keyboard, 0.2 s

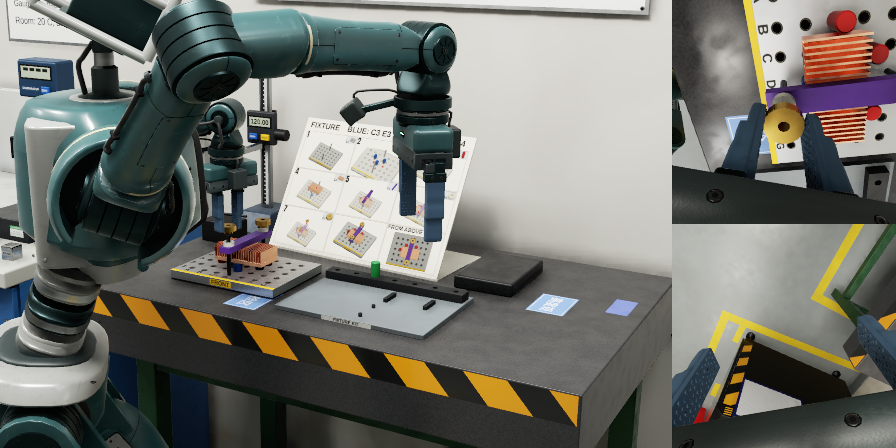R 104 336 1224, 0 100 0, -18 0 98, 110. L -205 534 1897, -1 100 1, 76 0 65, 29. Base. Camera 659, 0 27 96, 100 0 0

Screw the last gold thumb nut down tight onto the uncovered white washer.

L> f2 k1 x28
